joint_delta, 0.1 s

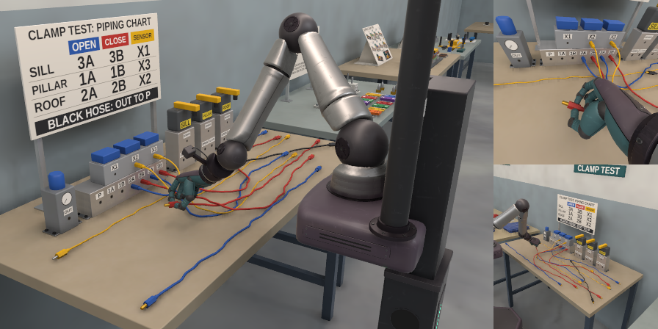R joints 33 53 42 124 27 -40 -7, 538 68 58, 25 43 -87, 86 -51 0, 3, tips 18 34 106, 20 58 107, 6 45 62, -10 43 56, -22 42 50. Torso joints 743. Base. Camera -227 1044 671, 45 -81 -37, -87 -49 2

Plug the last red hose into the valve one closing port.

R441501494437633456512497t501507496i500493497m500500501r500500500l500500500 B500500500
